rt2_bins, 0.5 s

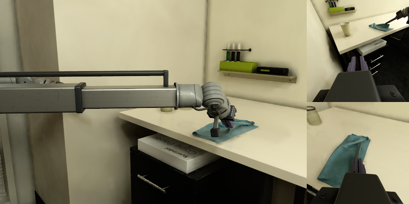R 925 -638 787, 78 24 -58, 30 -95 0, 2. L 629 -125 828, 82 -41 -41, -45 -89 0, 13. Camera 149 -1140 1068, 63 74 -22, 76 -65 0

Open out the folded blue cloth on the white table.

0 126 136 138 132 114 126 238 128 128 128 128 128 128 213
